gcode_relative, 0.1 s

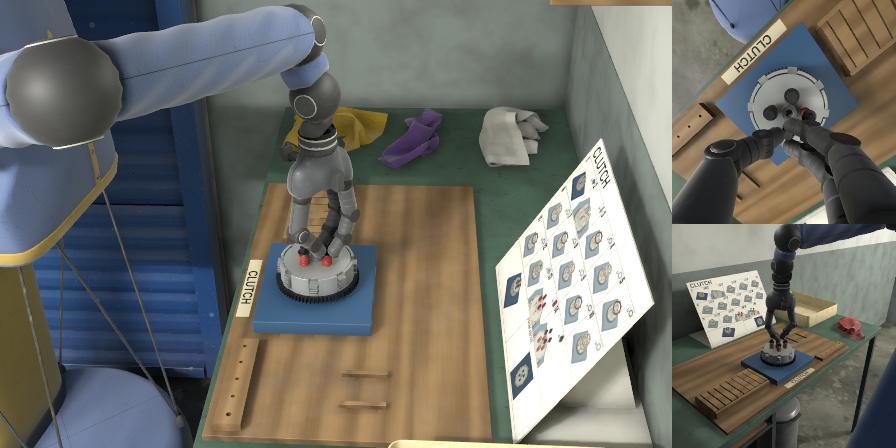R 674 -119 929, 1 0 -100, 54 84 1, 0, tips 0 -10 176, 15 9 178, -15 9 178. Base. Camera 1049 -1318 1805, -23 80 -56, 96 26 -3

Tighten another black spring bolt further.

G91 G1 X-0.8 Y0.6 Z0.0 A0.5 B-0.2 C-9.9 S0.0
